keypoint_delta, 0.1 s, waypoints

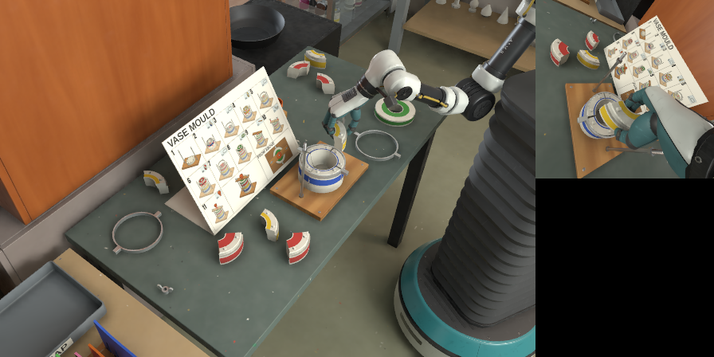R 209 964 1103, 0 100 3, -99 1 -16, 25, tips 15 27 124, 23 67 125, 7 66 125, -10 43 56, -22 42 51. Base. Camera 1148, 0 72 69, 100 0 0

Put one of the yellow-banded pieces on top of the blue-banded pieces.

R506506497486501496514501499t501517495i499491497m500491497r500500500l501500500 B500500500
